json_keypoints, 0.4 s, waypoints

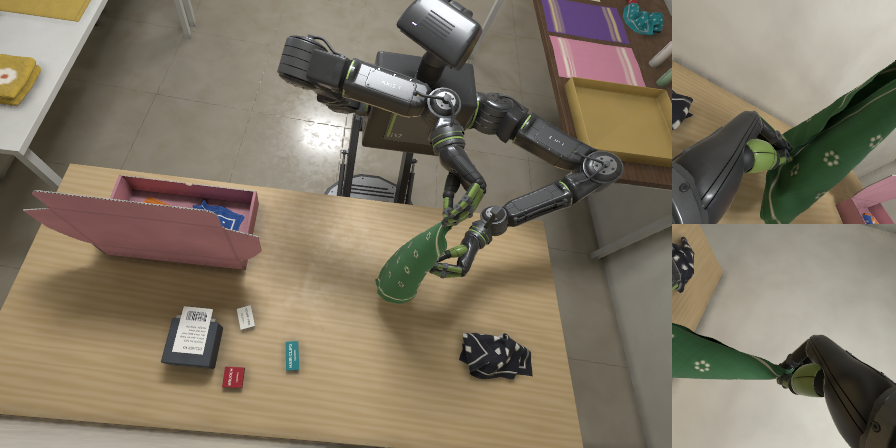R 507 -5 463, 85 -33 -41, 43 89 16, 0, tips 13 48 124, 23 53 126, 3 45 125, -13 47 122, -28 49 109. L 498 50 201, 17 -97 -18, -99 -17 0, 0, tips 14 -44 125, 22 -51 126, 6 -49 126, -12 -47 121, -28 -49 109. Base. Camera 835 -256 1082, -43 5 -90, -8 99 10
{"right": {"points": [405.3, 35.1, 512.3, 502.9, -13.7, 461.3, 511.4, 4.1, 464.6], "thumb": [13.2, 48.0, 123.8], "index": [22.8, 52.9, 126.5], "middle": [2.7, 45.1, 124.7], "ring": [-12.8, 46.9, 121.6], "little": [-27.7, 49.0, 109.5]}, "left": {"points": [477.7, 166.6, 223.2, 487.7, 48.6, 201.4, 507.4, 51.9, 201.4], "thumb": [14.4, -43.7, 125.3], "index": [22.0, -50.7, 125.8], "middle": [5.7, -48.6, 126.5], "ring": [-12.5, -46.9, 121.2], "little": [-27.5, -49.1, 109.2]}, "base": [0.0, 0.0, 0.000]}

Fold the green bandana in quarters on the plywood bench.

{"right": {"points": [420.5, 20.0, 505.2, 511.9, -36.0, 450.4, 521.0, -18.2, 451.0], "thumb": [19.3, 78.4, 107.9], "index": [18.5, 29.5, 116.0], "middle": [5.0, 37.8, 120.5], "ring": [-12.8, 47.6, 121.6]}, "left": {"points": [470.3, 136.3, 251.4, 457.9, 19.7, 224.3, 477.9, 19.0, 225.3], "thumb": [18.9, -79.8, 107.9], "index": [18.6, -29.4, 116.2], "middle": [4.8, -37.6, 120.4], "ring": [-12.5, -46.8, 121.2], "little": [-27.4, -49.1, 109.2]}, "base": [0.0, -0.2, 0.000]}
